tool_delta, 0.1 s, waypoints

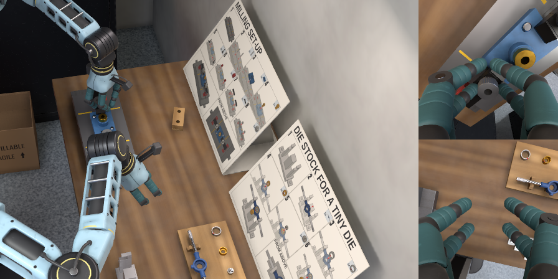R -35 1352 973, 37 90 21, 50 -1 -87, 38, tips 19 -27 131, 19 27 131, -19 27 131, -19 -27 131. L -171 1444 1323, 1 100 0, -50 0 -87, 3, tips 19 9 131, 19 -9 132, -19 -20 131, -19 20 131. Base. Camera 2387, 7 76 64, 100 -8 0

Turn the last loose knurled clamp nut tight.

R500500499500499501501t500500499i500500500m500501500r500500500 L493514500499500599501t500500500i500500500m500517494r500483494 B500500500
